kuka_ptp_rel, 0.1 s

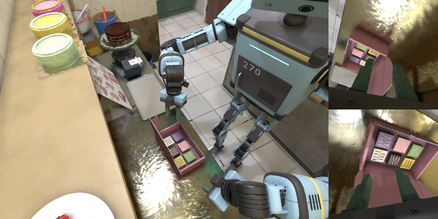R joints 76 36 -59 107 66 -91 36, 497 -132 1009, 23 23 -94, -44 89 11, 42. L joints 85 36 -60 74 93 -86 -47, 578 193 1025, 2 -49 -87, 98 16 -7, 36. Torso joints 490. Base. Camera 773 259 1682, -31 -52 -79, -82 57 -6

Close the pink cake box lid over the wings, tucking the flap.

R: PTP_REL {A1 1.30, A2 0.58, A3 1.88, A4 -2.21, A5 4.83, A6 0.25, A7 -9.60}
L: PTP_REL {A1 1.18, A2 -4.30, A3 0.14, A4 -7.33, A5 0.63, A6 -0.84, A7 -5.34}
L: GRIP(39.5)
